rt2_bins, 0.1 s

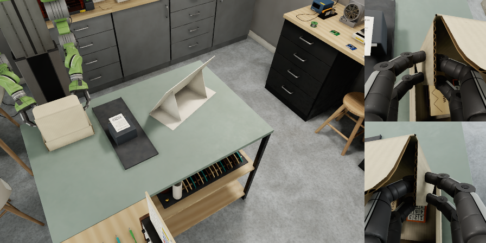R 594 -110 1025, 74 17 -65, 6 -98 -20, 0, tips 19 -7 146, 18 5 145, -18 6 145, -18 -6 146. L 597 110 1025, 73 -21 -65, -9 -97 20, 0, tips 18 7 145, 18 -5 144, -18 -7 144, -18 5 144. Base. Camera 1736 39 2075, -57 34 -75, 50 86 1

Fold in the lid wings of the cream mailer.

0 129 131 128 136 127 115 255 129 124 132 128 133 134 128 134 135 128 122 134 128 125 128 121 127 141 255 128 132 131 128 123 133 128 122 133 128 133 133 128 128 128
